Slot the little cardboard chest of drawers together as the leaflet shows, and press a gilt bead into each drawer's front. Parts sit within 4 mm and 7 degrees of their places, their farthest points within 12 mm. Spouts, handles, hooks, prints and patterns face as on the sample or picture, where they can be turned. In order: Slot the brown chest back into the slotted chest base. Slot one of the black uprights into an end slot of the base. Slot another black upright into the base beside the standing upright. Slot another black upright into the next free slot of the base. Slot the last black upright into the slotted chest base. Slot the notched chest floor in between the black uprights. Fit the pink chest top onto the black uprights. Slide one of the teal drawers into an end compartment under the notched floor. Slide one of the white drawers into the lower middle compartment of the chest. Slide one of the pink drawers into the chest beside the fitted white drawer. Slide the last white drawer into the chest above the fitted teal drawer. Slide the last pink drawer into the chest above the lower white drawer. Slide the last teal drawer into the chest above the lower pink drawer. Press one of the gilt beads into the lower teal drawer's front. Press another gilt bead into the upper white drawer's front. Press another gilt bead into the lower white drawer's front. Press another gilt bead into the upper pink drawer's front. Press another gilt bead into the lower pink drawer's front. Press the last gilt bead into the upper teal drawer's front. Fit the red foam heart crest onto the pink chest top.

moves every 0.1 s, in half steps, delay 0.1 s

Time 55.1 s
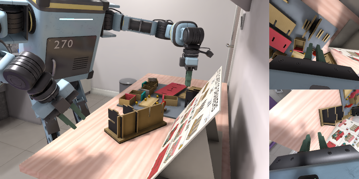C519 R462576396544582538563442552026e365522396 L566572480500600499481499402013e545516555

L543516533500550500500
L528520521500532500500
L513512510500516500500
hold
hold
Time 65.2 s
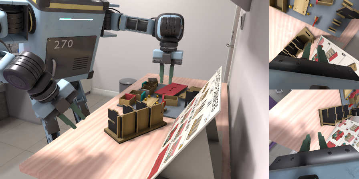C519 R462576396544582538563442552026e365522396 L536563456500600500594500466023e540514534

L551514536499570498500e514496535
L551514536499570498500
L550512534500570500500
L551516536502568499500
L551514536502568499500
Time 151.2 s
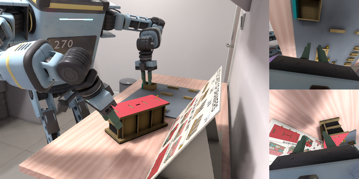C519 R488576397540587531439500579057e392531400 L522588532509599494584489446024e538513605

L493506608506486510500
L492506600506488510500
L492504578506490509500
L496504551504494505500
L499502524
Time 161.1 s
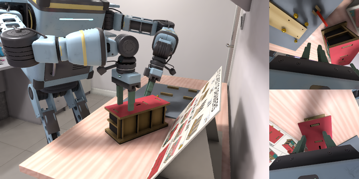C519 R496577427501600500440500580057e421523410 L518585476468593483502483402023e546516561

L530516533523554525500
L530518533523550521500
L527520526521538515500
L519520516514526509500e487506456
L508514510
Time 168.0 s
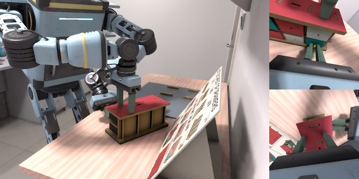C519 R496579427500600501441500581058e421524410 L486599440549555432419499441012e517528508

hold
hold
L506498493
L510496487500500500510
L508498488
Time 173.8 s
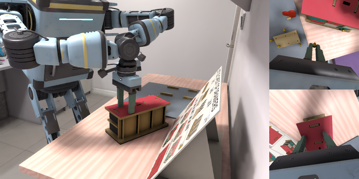C519 R496579427500600501441499580058e421524410 L498577473516597479419501442012e541501537

L444452412443500460500
L443454415443500460500
L444464423446500461500
L462516448464500473500
L483572474482500488500
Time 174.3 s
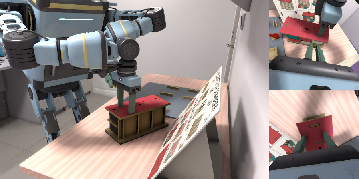C519 R496579427500600501441499580058e421524410 L482565451546562437419500442012e525502510

L504598483e476560484
L514594482e484550493
L519568477
L519540477
L513516484
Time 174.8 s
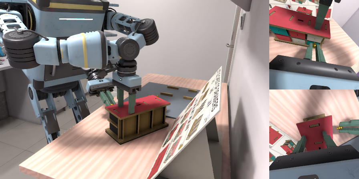C519 R496579427500600501441499580058e421524410 L482586445549555432419500441012e518516505

hold
L502500499
hold
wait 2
L506500493
L511502489
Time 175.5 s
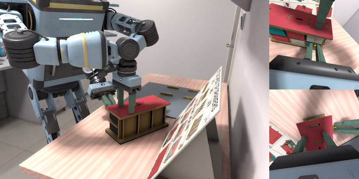C519 R496579427500600501441500580058e421524410 L483588443549555432419500441012e518517505

L512502487
L510500487
hold
L503500497
hold
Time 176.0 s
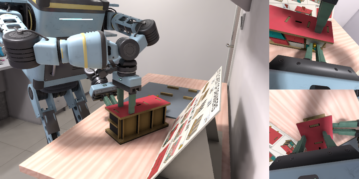C519 R496579427500600501441500580058e421524410 L486588440549555432419500441012e518516506

hold
R499512498 L501502497
R499518498 L504502494
R496522501501500502500 L508502488
R494528507503500503500 L511500485
R491530510506500504500 L515500479
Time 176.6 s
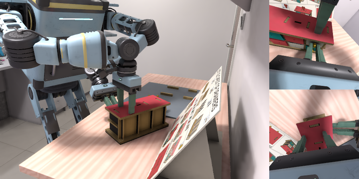C519 R496579427501600501441500580058e421524410 L486588439549555432419500442012e518516506

R490532513507500506500 L520500475
R488532513 L522500474
L521500477
R491530510507500506500 L515500483
R494528507504500505500 L510500492
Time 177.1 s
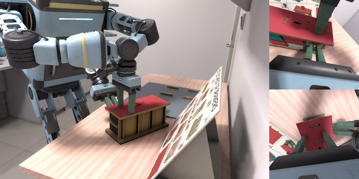C519 R496579427501600501441500580058e421524410 L487588438548556433419500442012e519516506

R497522503501500504500 L504502500
R499518498501500502500 L498502507
R499512498 L494502511
R499508498 L491502510
L496502506
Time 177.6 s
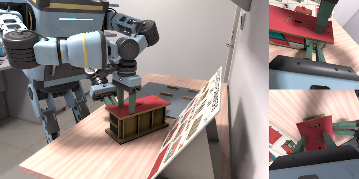C519 R496579427500600501441500580058e421524410 L486588440549555432419500442012e519517506

hold
hold
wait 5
L506502493
L510500487500500500510
L508498488
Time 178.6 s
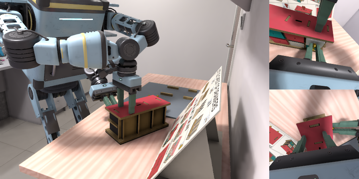C519 R496579427501600501441500580057e421524410 L486588440549555432419500442012e518517506

hold
hold
R500506500 L499502503
R509492505 L489502515
R521478515 L478498532e496500495
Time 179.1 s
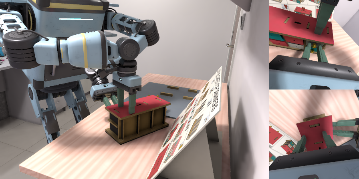C519 R496579427500600501441500580057e421524410 L487588439549555432419500442022e519517506

R545476534 L468476545e496488495
R564488548 L466452545
R557504542 L479422528
R536518525 L496408512503498501500
R514512509 L510418513512492508500
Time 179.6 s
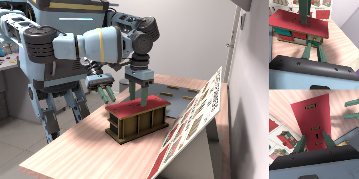C519 R508576435500600501441499580057e433521419 L480578449549555432419500442022e519512505

L519446527522486517500
R500502500 L530490544533478528500
L539528556541472538500
L541546561541470544500
L538548563540470547500
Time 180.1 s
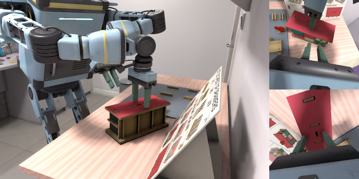C519 R510577436500600501441499580057e435522421 L486568458545577455429500430022e528505515

L536546563538470547500
L533544562535470551500e541524576
L533542562531470552500
L532540560529470553500
L532540558526470554500
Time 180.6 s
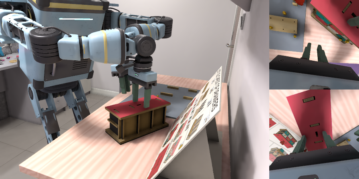C519 R510577436500600501441499580057e435522421 L496580474510599494451499413022e540512535

L530536555522470556500
L529532553518470557500
L526530550515472554500
L522524539511478543500
L514514525507486529500
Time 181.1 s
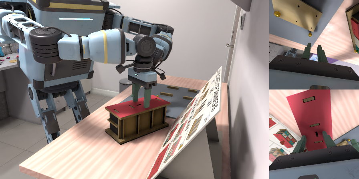C519 R510578436500600501441499580057e435522421 L504589489459591509478499403022e544523557

L506506510503494514500
hold
L500502500500500500500
hold
L500504500
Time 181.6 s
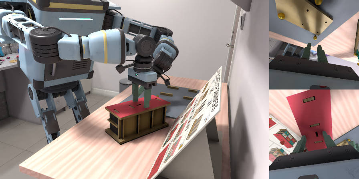C519 R510577436500600501441499580057e435522421 L506591492446584509484500401022e544526562

L500516500
L500532500
L500538500e497512493
L500534500
L500520500
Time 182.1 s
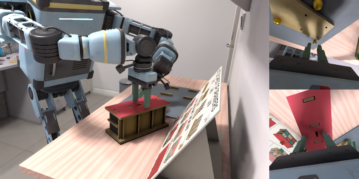C519 R510578436500600501441499580057e435522421 L506597492446584509484500401022e543528561

hold
hold
L501500502500500500478
hold
L500500500
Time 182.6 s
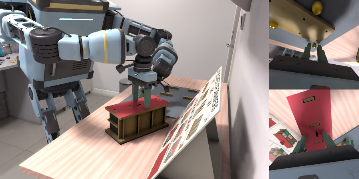C519 R510577436500600501441499580057e435522421 L506600492446584509484500401020e543529560

hold
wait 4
L500498500
hold
hold
hold
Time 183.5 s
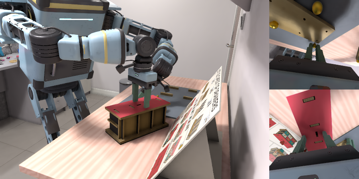C519 R510578436500600501441499580057e435522421 L506599492446584509484500401012e543529560

L500492500
L500480500
R500504500 L499468498499500498500
R500510500 L500464494499504492500
R500512500 L497464482495512476500
R500510500 L494470468492522458500
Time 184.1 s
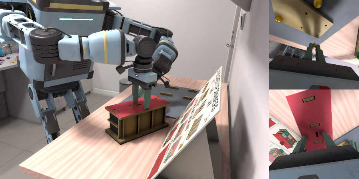C519 R510579436500600501441499580057e435523421 L506593492448585509483500401012e544526561

R500508500 L490486459488528447500e500462440
L491500454483528446500e494470436
L494510453479528448500e489480440
L494514453477528447500
L492516452473528448500
